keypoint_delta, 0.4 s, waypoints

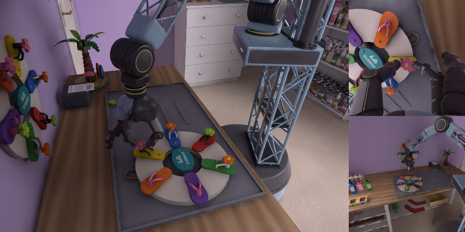R -102 475 540, 0 100 1, -98 0 22, 30, tips 0 -28 175, 30 96 176, 0 25 178, -30 95 176. Camera 579, 0 57 82, 100 -1 0

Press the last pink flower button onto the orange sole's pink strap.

R529505411487499507514499490t500511497i500500500m500483495r500500500
